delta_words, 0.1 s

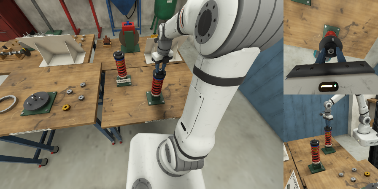R 116 459 519, 0 100 0, 90 0 43, 34. Camera 784, 0 82 58, 100 0 0

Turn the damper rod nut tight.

R up 15 near 1 open 36
